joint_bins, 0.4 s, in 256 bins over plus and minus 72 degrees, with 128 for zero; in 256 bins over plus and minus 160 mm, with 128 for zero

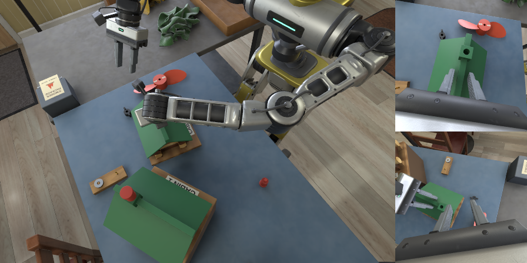R joints 90 66 -70 111 -97 83 30, 489 -278 255, 48 13 -87, 26 -97 0, 42. L joints 84 -7 -79 44 -77 79 -62, 503 -142 140, -18 -47 -87, -94 35 0, 31. Torso joints 360. Base. Camera 673 261 771, -31 -37 -88, -72 69 -4

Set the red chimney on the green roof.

128 128 128 128 128 128 128 98 132 141 130 147 129 130 140 94 128 128 128 128
